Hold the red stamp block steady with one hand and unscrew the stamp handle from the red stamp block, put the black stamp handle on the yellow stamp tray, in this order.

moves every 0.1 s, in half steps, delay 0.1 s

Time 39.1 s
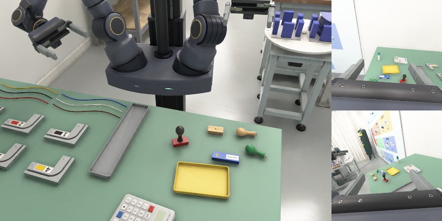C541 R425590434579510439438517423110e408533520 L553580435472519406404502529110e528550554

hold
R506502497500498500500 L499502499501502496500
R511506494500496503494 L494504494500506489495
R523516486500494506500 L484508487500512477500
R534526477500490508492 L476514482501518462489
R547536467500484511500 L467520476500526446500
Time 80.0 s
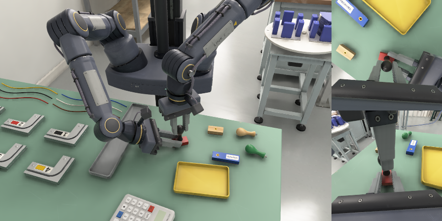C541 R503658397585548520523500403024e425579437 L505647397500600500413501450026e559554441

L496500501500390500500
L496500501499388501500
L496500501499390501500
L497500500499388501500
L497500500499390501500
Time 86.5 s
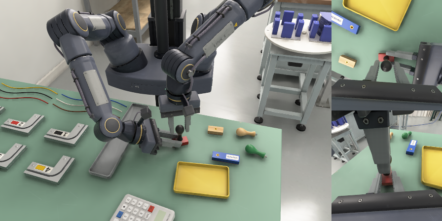C541 R503658397585548520523500403024e425579437 L504647397500600500400500494036e561556439

L500500503499612499464
L499500501500582500500
L499498501500538500500
L500498503
hold
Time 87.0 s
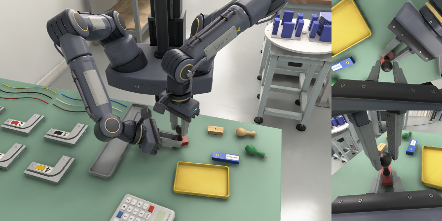C541 R503658397585548520523500403024e425579437 L504647397500600500426500567027e565561437

hold
hold
L500498503500470500500
L500498503500424500500e489490503
L499498501500396500500
L499500501500390500500
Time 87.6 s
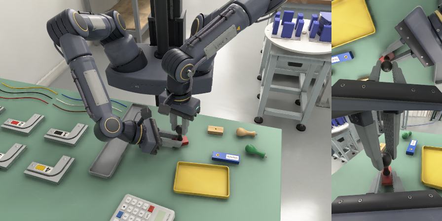C541 R503658397585548520523500403024e425579437 L504647397500600500411500545026e564559438

L499500501501390501500
L497500503501390501500
L497500503499386501500
L497500503499388501500
L496500501499390501500
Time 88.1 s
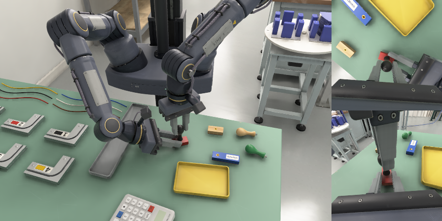C541 R503658397585548520523500403024e425579437 L505647397501600500417501444026e558553441

L496500501499388501500
L496500501499390501500e483490506
L496500501499390501500
L497500500499388501500
L496500499499390501500
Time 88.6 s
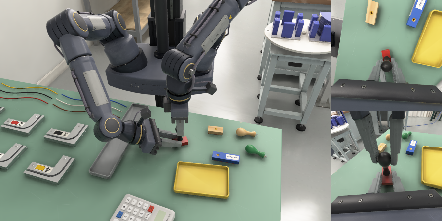C541 R503658397585548520523500403024e425579437 L505647397501600501508501400026e553549444

L496500499499388501500
L496500499499388501500
L497500500497388500500
L497500500497388500500
L499500499499388501500
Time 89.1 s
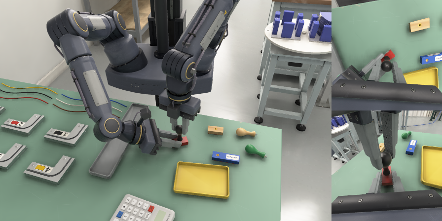C541 R503658396585548520523500403024e425579437 L504647397500600501591500458026e546545447

L499498499500386500500
L499498499500388500500
L499498499497390500500
L500496500497390500500
L500496500499388501500e477494509
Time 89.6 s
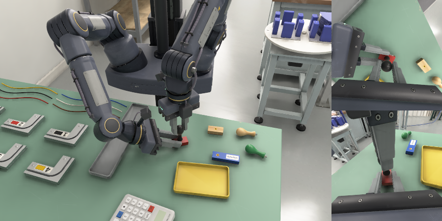C541 R503658396585548520523500403024e425579437 L504647397500600500581500559026e538542450

L500496500499388501500
L500496500500390500500
L500494500500390500500
L500494500499386499500
L500494500499386499500
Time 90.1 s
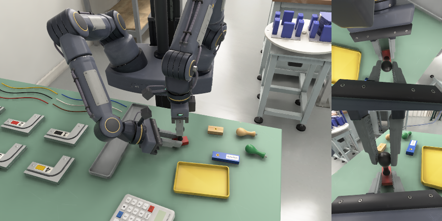C541 R503658397585548520523500403024e425579437 L504647397500600501489499599026e531540453

L500494500497392500500
L500494503497418500500
L500494503500462500500
L499496501500492500500
hold
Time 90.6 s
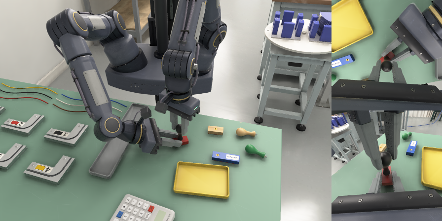C541 R503658397585548521523500403024e425579437 L504646397500600500421500561026e523539456

L500498503500500500500
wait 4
L499496501500500500510
hold
hold
L501498501
L503500503500522500500
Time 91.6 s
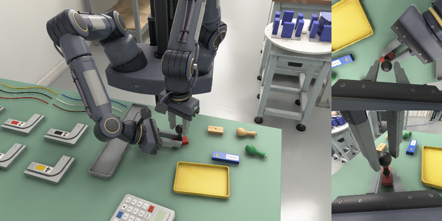C541 R503658397585548520523500403024e425579437 L504646397500600500420500560036e523539456

L501498501500566500500
L500496503500600500500
L500498503500610500500
L500500503500610500500
L500500503500610500500
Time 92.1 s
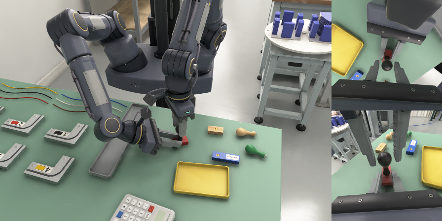C541 R503658397585548520523500403024e425579437 L504646397500600500473500596036e529540454

L500500503500612500500
L500500500500612500500
L500500500500610500500
L499500501500610500500
L500500503500612500500
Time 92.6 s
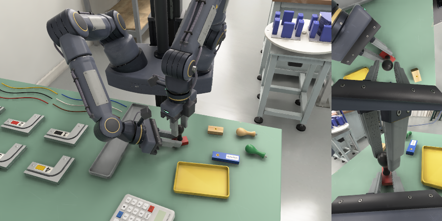C541 R503658397585548521523500403024e425579437 L504647397500600500571500571036e537541451

L500500503500614500500
L500500503500610500500
L500500503500612500500
L499500501500612500500
L499500501500612500500e530516484
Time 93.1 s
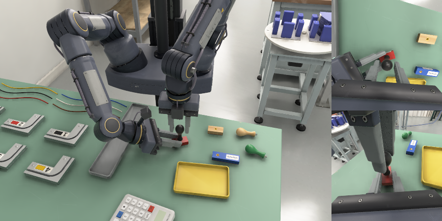C541 R503658397585548521523500403024e425579437 L504647397500600500596500473036e544544448

L501498501500610500500
L501498501500610500500
L499500501500612500500
L499500501499610501500
L500498503499612501500
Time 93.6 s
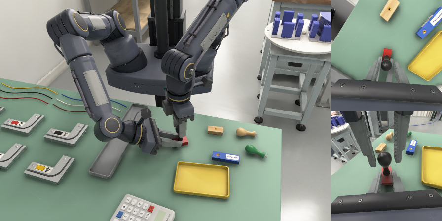C541 R503658397585548520523500403024e425579437 L504647397500600501523501403036e551548444

L500498503499612499500
L499500501499612499500
L499498501500612500500
L501498501500610500500
L501500501500612500500
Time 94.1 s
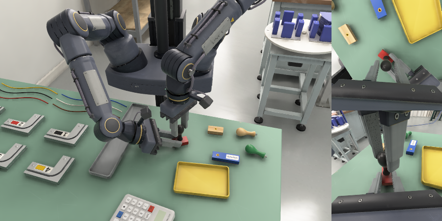C541 R503658397585548520523500403024e425579437 L504647397500600500426500433036e557552442

L500500503500610500500e525526486
L499498501499610501500
L499498501499612501500
L500498503500612500500
L500500503499592499464
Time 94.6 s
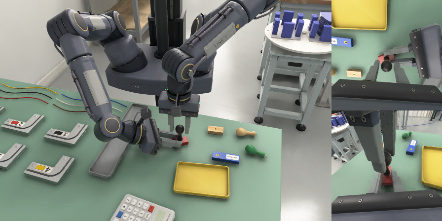C541 R503658397585548520523500403024e425579437 L504647397500600500405500531036e563558439

L499500501500544500500
L499498501500512500500
hold
hold
hold
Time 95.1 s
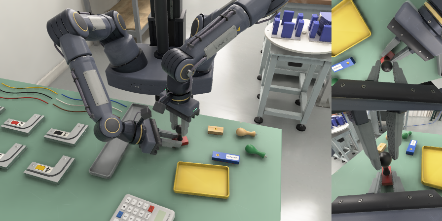C541 R503658397585548520523500403024e425579437 L504647397500600500426500567027e565560437

L500500503500478500500
L500500503500434500500
L500500503500400500500
L500500503500390500500
L497500503500390500500e483486506
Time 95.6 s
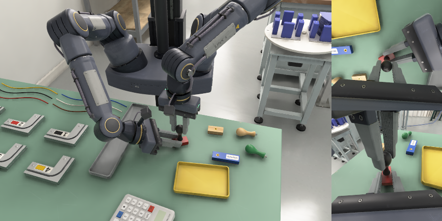C541 R503658397585548520523500403024e425579437 L504647397500600500404500529026e563557439

L497500503501388501500
L497500503500388503500
L497500503499388501500
L496500501499388501500
L496500501500390503500
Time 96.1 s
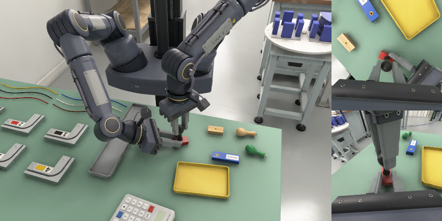C541 R503658397585548520523500403024e425579437 L505647397501600500428501431026e557552442

L496500501500390503500
L496500501499390501500
L494500500499388501500
L496500499499386501500
L496500499499386501500
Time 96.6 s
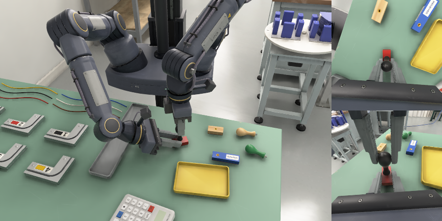C541 R503658397585548520523500403024e425579437 L505647397500600501524501403026e551548445

L496500499497390500500
L496500499499390499500
L497500500499388501500
L499500499499388501500e480492506
L499500499500390500500
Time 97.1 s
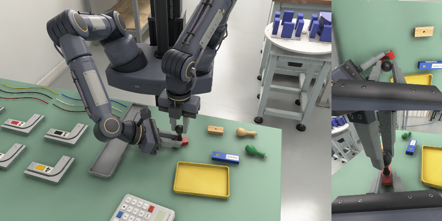C541 R503658396585548520523501403024e425579437 L504647397500600501597500475026e544544448

L499498499500388500500
L499498499497388500500
L500498500497388500500
L500496500499388501500
L500496500500390500500
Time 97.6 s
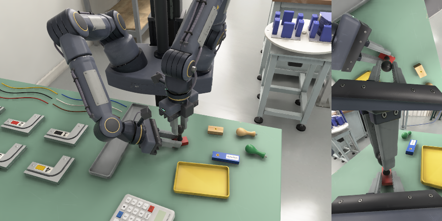C541 R503658396585549520523500403024e425579437 L504647397500600500569500572026e537541451

L500496500500388500500
L500494500497388500500
L500494500497390500500e473496510
L500494500500390500500
L500494500500388500500
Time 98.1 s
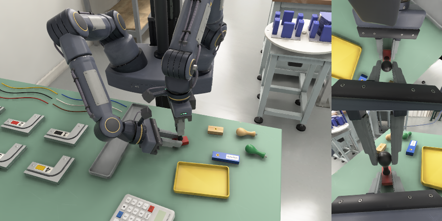C541 R503658397585548520523500403024e425579437 L504646397500600500471500596026e529540454

L499494501499410499500
L500494503499456499500
L500496503499488501500
hold
L501494501500500500500
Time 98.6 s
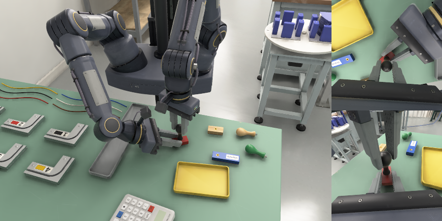C541 R503658397585548521523500403024e425579437 L504646397500600500420500560026e523539456

L499494501
hold
L500498503
hold
hold
hold
